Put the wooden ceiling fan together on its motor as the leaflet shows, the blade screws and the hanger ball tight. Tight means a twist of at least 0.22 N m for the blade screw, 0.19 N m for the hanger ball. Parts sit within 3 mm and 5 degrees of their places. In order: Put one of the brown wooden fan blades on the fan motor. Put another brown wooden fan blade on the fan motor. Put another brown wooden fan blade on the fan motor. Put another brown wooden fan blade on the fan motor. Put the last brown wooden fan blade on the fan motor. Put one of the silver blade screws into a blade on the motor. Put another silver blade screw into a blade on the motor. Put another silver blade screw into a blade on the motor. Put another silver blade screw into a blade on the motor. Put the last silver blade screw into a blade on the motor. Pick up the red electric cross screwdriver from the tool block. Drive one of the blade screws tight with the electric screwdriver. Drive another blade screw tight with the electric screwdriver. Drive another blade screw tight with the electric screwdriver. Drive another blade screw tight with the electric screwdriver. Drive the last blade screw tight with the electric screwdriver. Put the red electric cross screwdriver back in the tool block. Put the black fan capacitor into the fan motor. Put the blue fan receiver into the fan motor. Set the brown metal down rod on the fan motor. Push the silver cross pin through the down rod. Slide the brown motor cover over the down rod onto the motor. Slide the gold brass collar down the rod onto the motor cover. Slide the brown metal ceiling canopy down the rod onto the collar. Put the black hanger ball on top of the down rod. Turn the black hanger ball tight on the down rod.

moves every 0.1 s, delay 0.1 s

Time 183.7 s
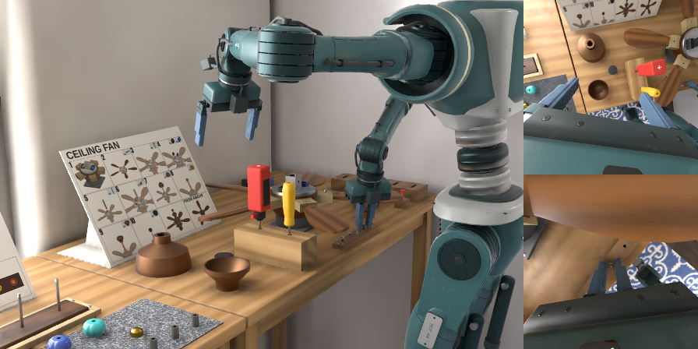C514 R566643680494598520596500527012e605553725 L480571608483594530586499551110e510519519

hold
R500497500
R499482501e499487505
R496465502500501500500e499477509
R491454506500502500500e500472510
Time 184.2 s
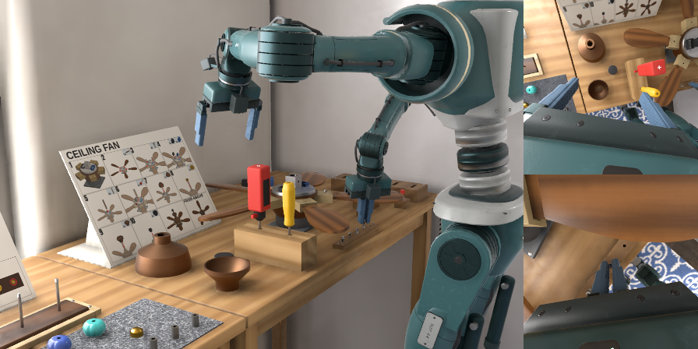C514 R565638681494598520596500527008e605551726 L480571608483594530586499551110e510519519

R486449509500503499500
R483448512500504499500
R482450514500505499500
R479451517500505500500e501472505
R477454520500506500500e498472502
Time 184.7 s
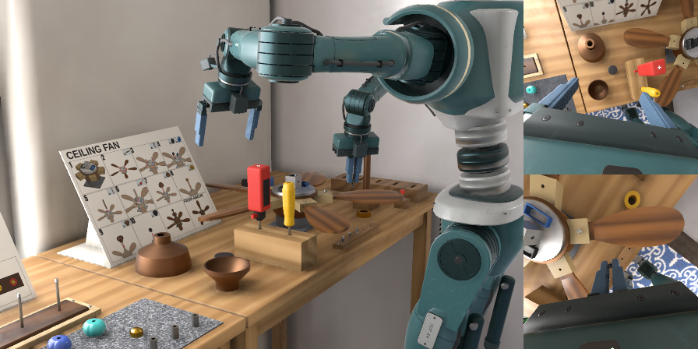C514 R557611687496598520598500521008e606536731 L480571608483594530586499551110e510519519

R474459526501507500500e498476501
R471467530500508500500e498483500
R467481535500509500500e494489498
R465496539500509500500
R468514538500508500500
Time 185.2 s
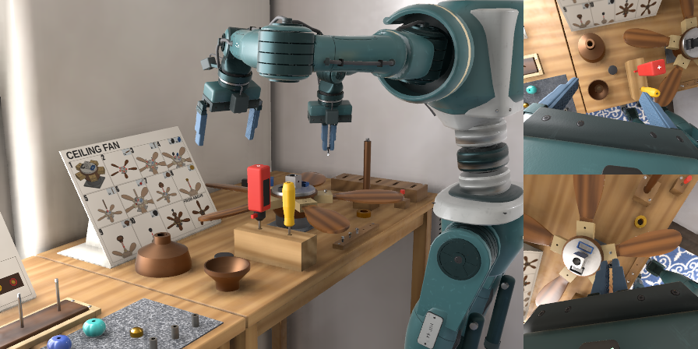C514 R542594702499598520600499506008e604525731 L480571608483594530586499551110e510519519

R471528535500507501500
R476537530501506501500
R481539526501505501500
R486534519501503501500
R490526514501502501500
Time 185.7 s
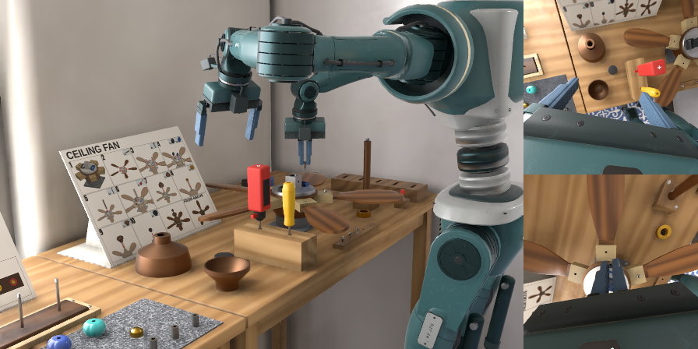C514 R528610718502598520600499494008e597533727 L480571608483594530586499551110e510519519

R494515507
R498506502500500500500
hold
hold
hold
hold
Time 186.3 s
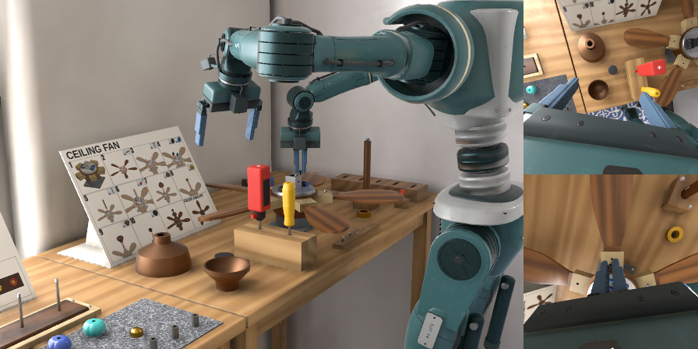C514 R526615721502598520600500493008e595537725 L480571608483594530586499551110e510519519

hold
R500500499
Re499496500
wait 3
R500507501500500501500
R501513501501500502500
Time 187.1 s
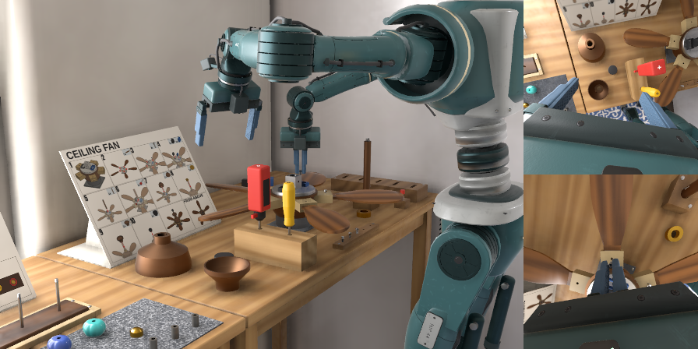C514 R526615720502598520600500493008e594536725 L480571608483594530586499551110e510519519

R501512501501500502500
R500508500
R500508500
R500509500
R500509500
